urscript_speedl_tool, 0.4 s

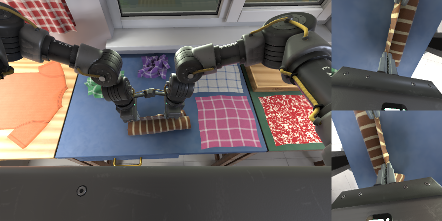R 3 625 312, -21 98 -1, -7 -1 100, 3. L -124 627 302, 14 99 1, 8 0 -100, 2. Base. Head 0 62. Camera 1474, 0 88 47, 100 0 0

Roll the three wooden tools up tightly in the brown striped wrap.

speedl(in_tool([-0.010, -0.057, 0.031, -0.01, 0.06, 0.00]), a=5) # right
rq_move(245) # right
speedl(in_tool([-0.005, 0.055, 0.031, 0.00, 0.06, 0.00]), a=5) # left
rq_move(246) # left
set_base([0.000, 0.000, 0.000])
set_head([0.00, 0.00])
